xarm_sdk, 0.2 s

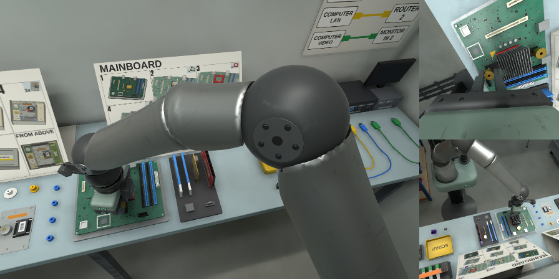R 440 371 61, 0 0 -100, 95 -30 0, 21. Base. Camera 135 258 668, 60 -20 -78, -24 -97 6
arm.set_servo_cartesian([440.1, 371.1, 60.6, 179.7, 0.1, 72.6])
arm.set_gripper_position(161)
base.move(0.0, 0.0, 0.0)

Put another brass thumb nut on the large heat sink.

arm.set_servo_cartesian([439.9, 371.1, 54.0, 179.7, 0.1, 72.6])
arm.set_gripper_position(114)
base.move(-0.1, 0.0, 0.0)
